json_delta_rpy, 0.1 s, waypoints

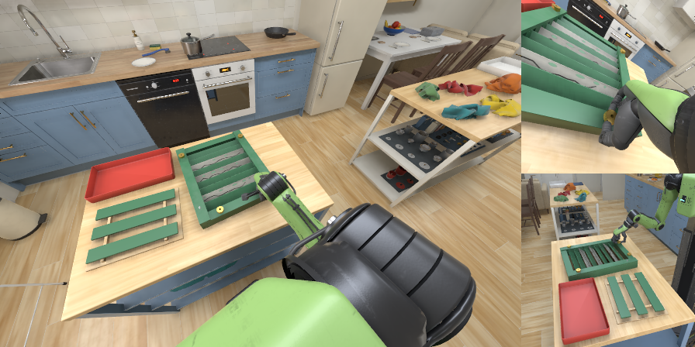R 419 -257 46, 0 0 -100, 91 -41 0, 10, tips 17 29 106, 18 64 108, 7 45 64, -10 42 57. Base. Head -35 52. Camera 112 -43 650, 51 -35 -79, -57 -82 0

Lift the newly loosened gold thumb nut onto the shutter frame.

{"arm": {"position": {"x": 0.1, "y": -0.1, "z": -4.8}, "rotation": {"roll": 0.3, "pitch": -0.1, "yaw": 0.0}, "grip": 0.07, "thumb": {"thumb_x": 0.1, "thumb_y": 1.5, "thumb_z": -1.1}, "index": {"index_x": 0.7, "index_y": -5.0, "index_z": -2.0}, "middle": {"middle_x": 0.0, "middle_y": -0.5, "middle_z": 0.4}, "ring": {"ring_x": 0.0, "ring_y": -1.3, "ring_z": 1.0}}, "head": {"pan": 0.1, "tilt": 0.0}}
